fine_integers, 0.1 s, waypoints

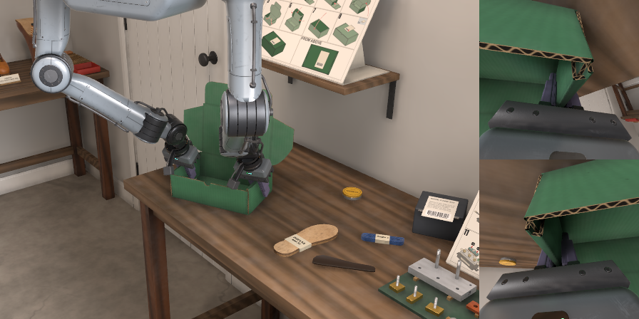R 336 -127 36, 46 -2 -89, -8 100 -6, 15. L 315 118 33, 46 9 -88, -9 99 6, 14. Base. Camera -1021 -898 850, 77 48 -42, 53 -85 0
33593,-12655,3557,-1219,26626,-564,1482,31525,11790,3289,-993,26533,1060,1438,0,0,0

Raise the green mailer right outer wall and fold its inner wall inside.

32885,-12765,3356,-405,26690,-1240,847,31803,11805,3276,-288,26565,1391,875,-27,31,-3
